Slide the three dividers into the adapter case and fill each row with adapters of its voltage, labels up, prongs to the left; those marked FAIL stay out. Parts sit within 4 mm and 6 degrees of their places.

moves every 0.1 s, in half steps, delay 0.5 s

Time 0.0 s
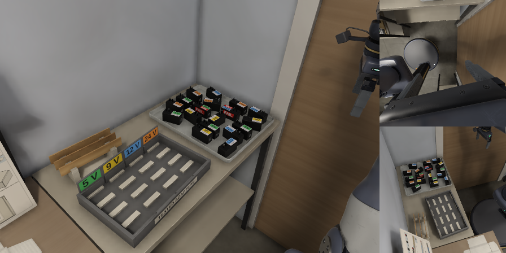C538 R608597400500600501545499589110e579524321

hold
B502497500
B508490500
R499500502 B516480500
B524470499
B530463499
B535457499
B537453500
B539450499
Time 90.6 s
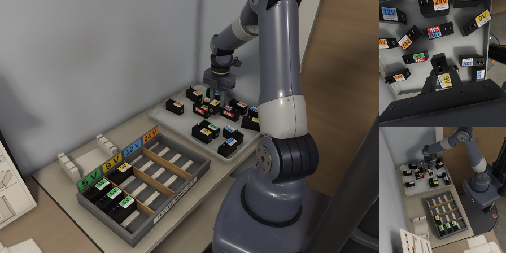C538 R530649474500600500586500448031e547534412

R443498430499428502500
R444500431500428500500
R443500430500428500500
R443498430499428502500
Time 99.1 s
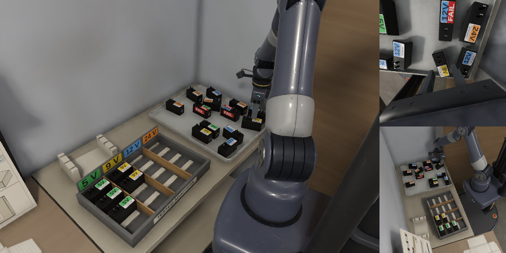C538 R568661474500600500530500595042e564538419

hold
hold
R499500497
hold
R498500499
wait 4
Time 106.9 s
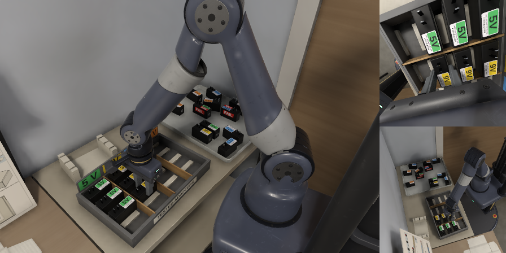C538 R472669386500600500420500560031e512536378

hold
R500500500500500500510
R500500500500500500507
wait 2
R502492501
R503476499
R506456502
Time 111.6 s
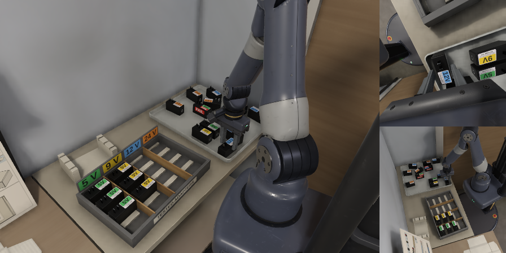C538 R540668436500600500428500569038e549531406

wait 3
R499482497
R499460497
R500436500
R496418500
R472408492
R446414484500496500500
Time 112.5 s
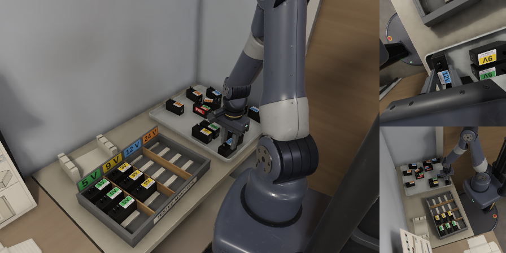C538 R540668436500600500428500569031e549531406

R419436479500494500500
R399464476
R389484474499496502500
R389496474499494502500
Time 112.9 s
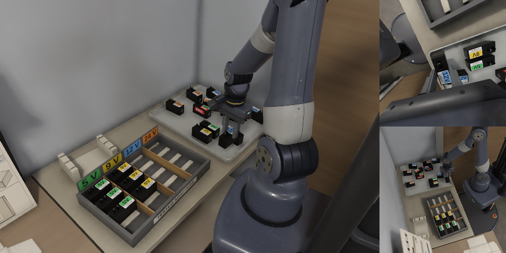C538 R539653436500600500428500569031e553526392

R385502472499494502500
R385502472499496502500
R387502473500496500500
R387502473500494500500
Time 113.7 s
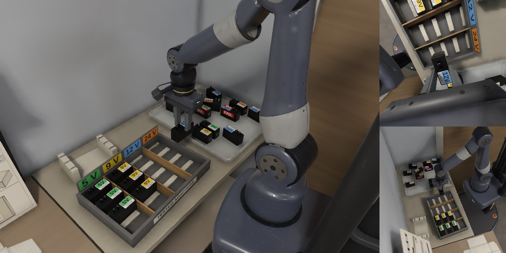C538 R496641426501600500423500564031e544525384

R459546490501498503500
R485542498
R498526499
hold
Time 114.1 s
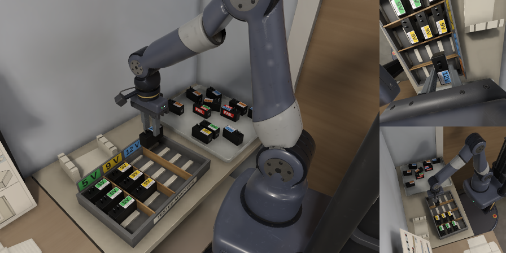C538 R472643420501600500421501561031e530529387

hold
hold
hold
R502498501
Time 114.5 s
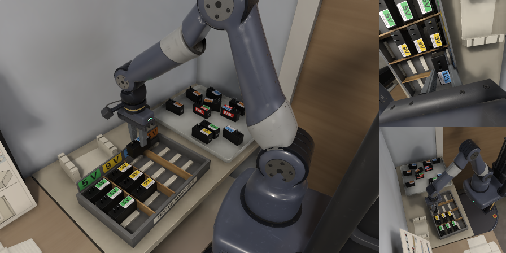C538 R465652418500600500420500560031e519534390

R503498502
hold
hold
hold
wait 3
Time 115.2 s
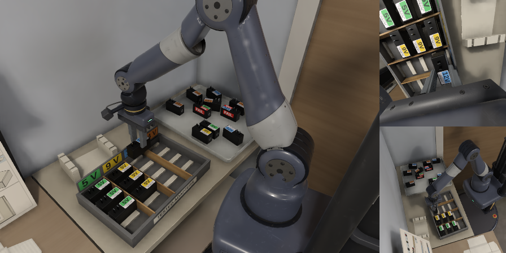C538 R465652418500600500420500560031e519535390

R500512500
R498528499
R498540499
R500542500
R502542501
R502540501
R503532499
R503520499
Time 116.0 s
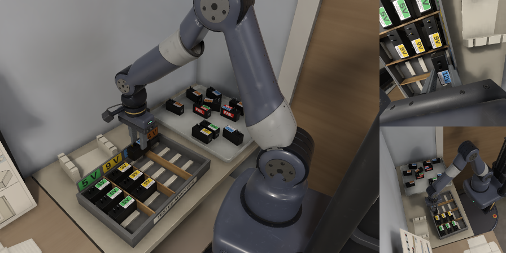C538 R465655418500600500420500560031e517536391

R500510500
R500502500
hold
hold
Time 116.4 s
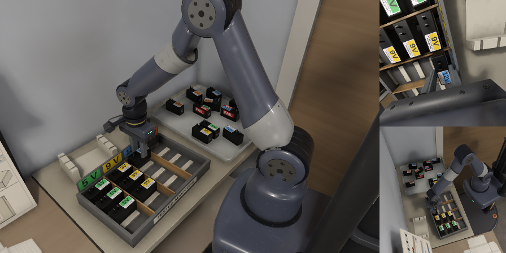C538 R464664418500600500420500560031e512540394

R500498500
hold
hold
hold
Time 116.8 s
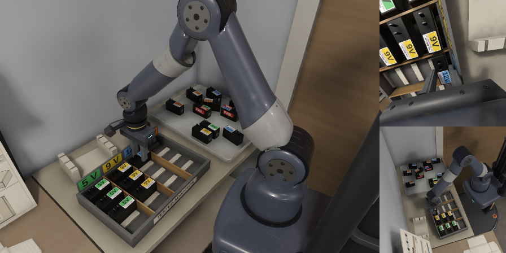C538 R464667418500600500420500560031e510541394

R503500499500500500510
R503500499500500500504
R501498503
R501488503
R502468501
R507444504500506500500
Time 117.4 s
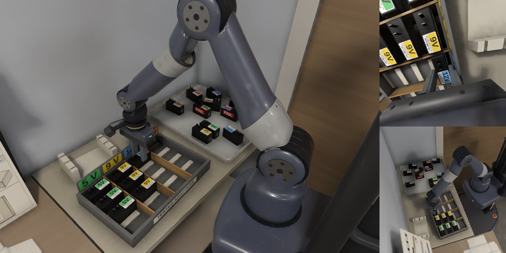C538 R464667418500600500420500560031e510541394

R520424510500518500500
R551430521500536500500
R586454536500552500507
R606478546498562499500
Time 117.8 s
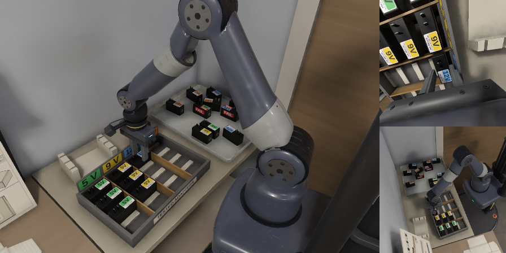C538 R465666418500600500420500560035e511541394

R611492549500564500500
R611498549501564498500
R611500549501564498500
R611500549500564500500
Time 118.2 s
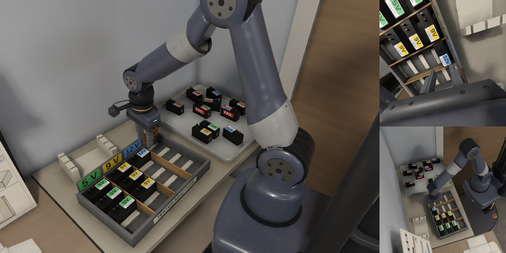C538 R472652422500600500433499574035e521534391

R613500550500566500500
R613500550501564498500
R613500550499564497500
R613504550499564497500
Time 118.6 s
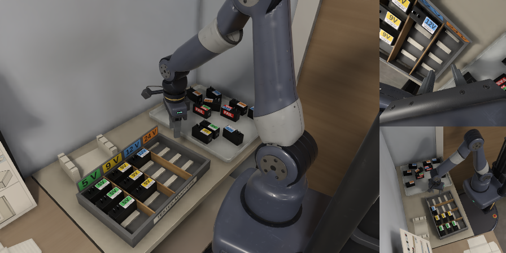C538 R495650432500600500474500597042e535529392

R611508549501564498500
R601520546501562498500
R585534538501554498500
R558544528501540498500
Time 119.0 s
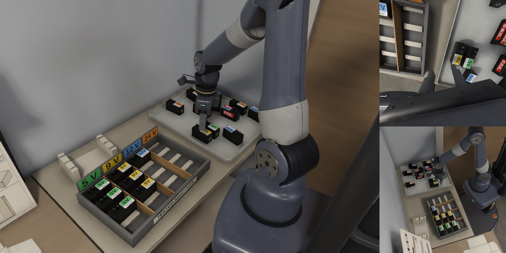C538 R519650442499600500523500597042e545527394

R527544513501520498500
R507532504501508498500
R500512500
hold
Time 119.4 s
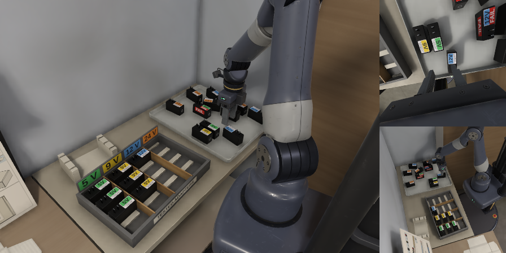C538 R542653452499600500564501577042e552528399

hold
R500500500
hold
hold
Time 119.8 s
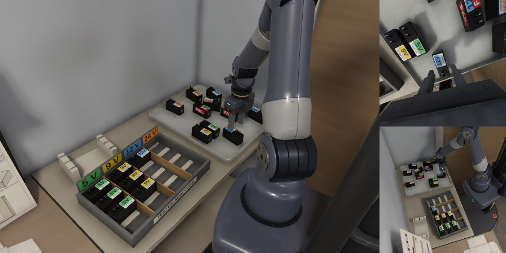C538 R547660455500600500575500567042e554531408

R498500499
hold
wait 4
R500512500
R497526501
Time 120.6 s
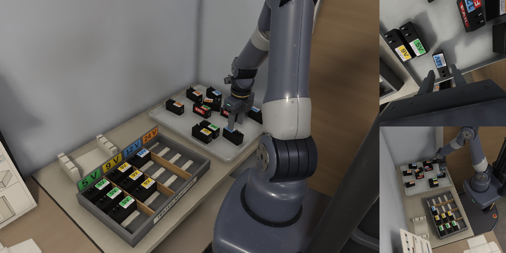C538 R547660454500600500574500567042e554531408

R497538501
R498540499500502500500
R498532499
R500520500500500500500
hold
R500502500
hold
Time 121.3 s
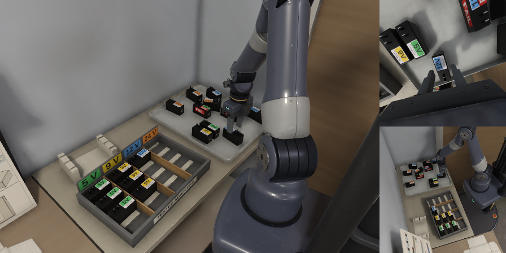C538 R547665455500600500574500567042e553534413

R501500498500500500480
R501500498
hold
hold
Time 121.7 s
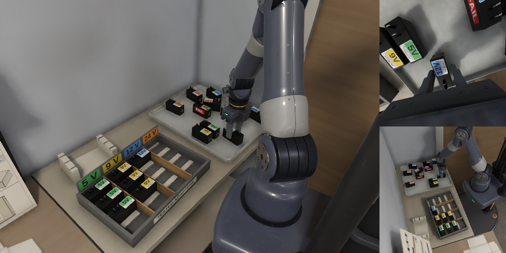C538 R547670455500600500575500566042e552536417

hold
hold
hold
hold
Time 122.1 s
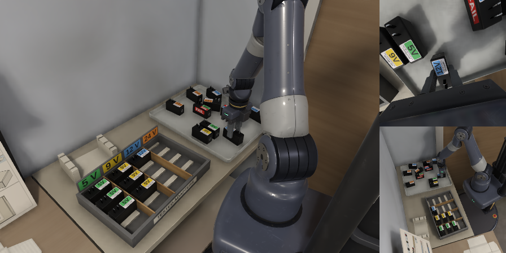C538 R547671454500600500575500566032e552536417

R500480500
R500456500
R498428499500502500500
R494410494500508500500
R471406479500524500500
R443414463500542500500
R417442447500550500500
R402468438500552500500
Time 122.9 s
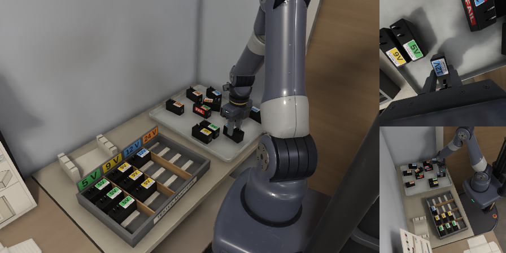C538 R547666455500600500575500566031e553534413

R399490435500552500500
R394498435499554502500
R393502434499554502500
R395502433499552502500
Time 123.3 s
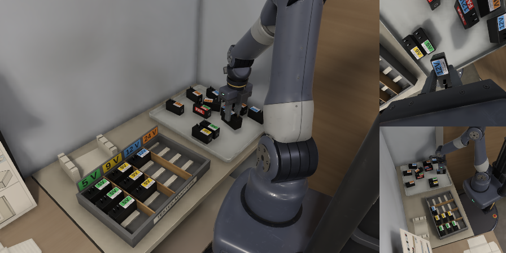C538 R540648451500600500585500553031e553526395

R395502433499552502500
R393500434499554502500
R394504435500552500500
R398512437502552501500
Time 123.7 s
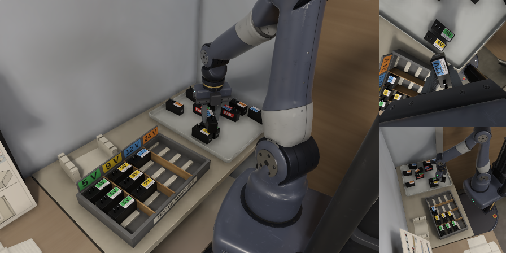C538 R519643437501600501599499516031e549525386

R411528443501548503500
R429542455499542502500
R457548475499526502500
R482544491499512502500
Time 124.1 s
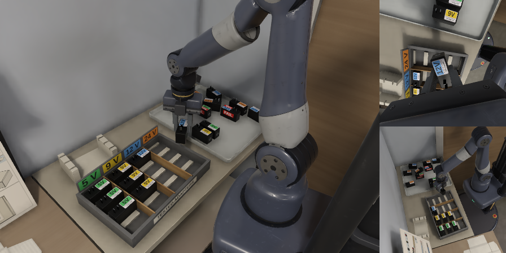C538 R496643423500600500597500477031e542525384

R498528499
hold
hold
hold
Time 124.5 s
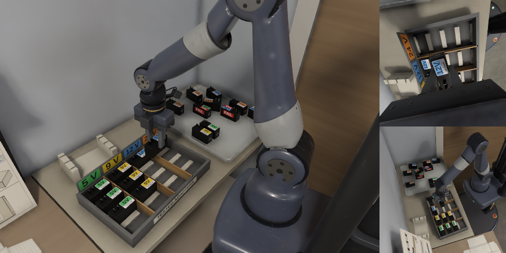C538 R477649412501600500583500445031e529529385

hold
hold
hold
hold
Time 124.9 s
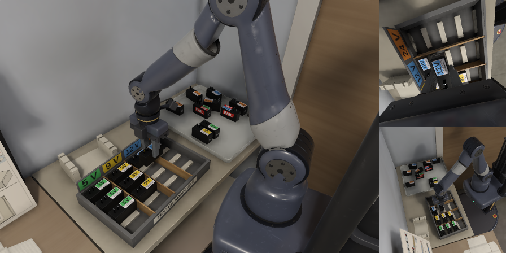C538 R475655410500600500580500440031e524532386

R498512499
R497528498
R498540499
R500542500
R500542500
R500540500
R500532500
R503520499
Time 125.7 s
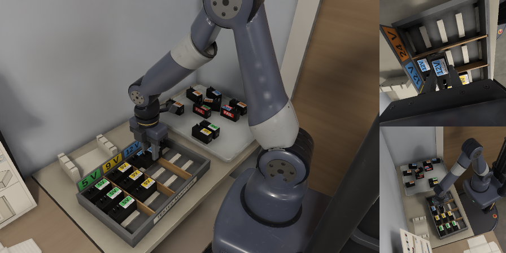C538 R474659410500600500580500440031e522533387

R503510499
hold
hold
R502498501500500500500
